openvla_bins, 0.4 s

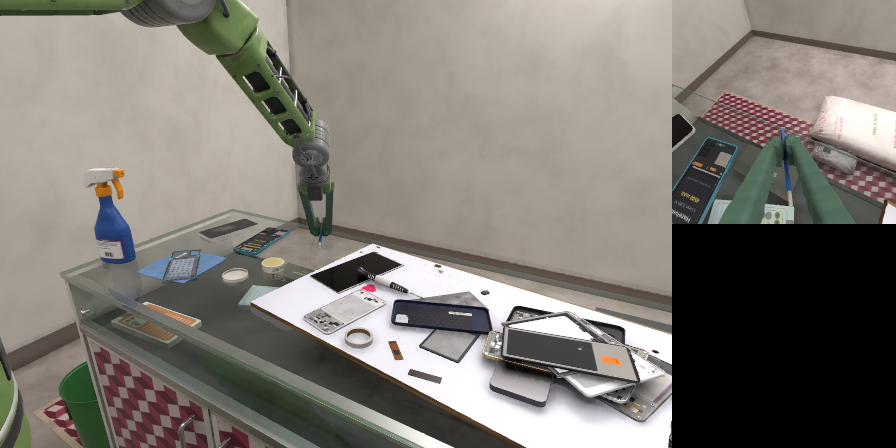R -40 8 1114, 3 53 85, 100 -1 -3, 3. Camera 421, -2 -94 -35

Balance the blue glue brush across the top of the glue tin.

131 124 130 128 138 131 7
